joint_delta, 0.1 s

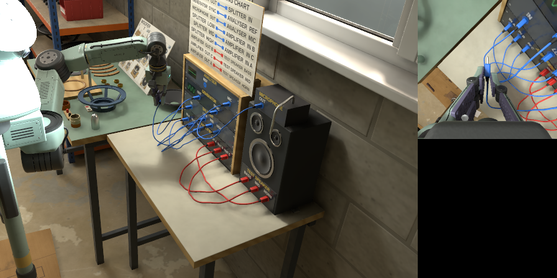R joints -75 110 76 96 -99 -97 -70, 714 234 204, 14 16 -98, 73 -69 -1, 11. Torso joints 618. Base. Camera 69 -1115 954, 47 71 -52, 86 -51 7

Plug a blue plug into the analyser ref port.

R526509490468489499595489 B500500500
